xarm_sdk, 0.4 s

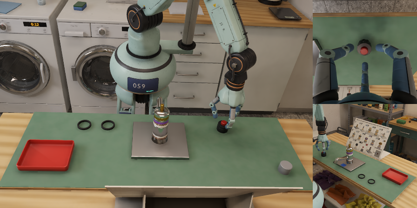R 369 315 69, 0 0 -100, 51 86 0, 60, tips 0 -38 147, 33 19 146, -33 19 146. Base. Camera 1175 -7 764, -79 5 -62, 3 100 5
arm.set_servo_cartesian([368.8, 315.1, 68.6, -179.8, 0.0, 149.5])
arm.set_gripper_position(359)
arm.move_thumb(0.0, -38.3, 146.5)
arm.move_index(32.7, 19.1, 146.4)
arm.move_middle(-32.7, 19.3, 146.5)
base.move(0.0, 0.0, 0.0)

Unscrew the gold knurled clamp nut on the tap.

arm.set_servo_cartesian([377.8, 282.6, 124.0, -179.6, 0.4, 134.1])
arm.set_gripper_position(361)
arm.move_thumb(0.0, -38.9, 146.5)
arm.move_index(33.5, 19.4, 146.3)
arm.move_middle(-32.8, 19.5, 146.5)
base.move(-0.1, 0.0, 0.0)
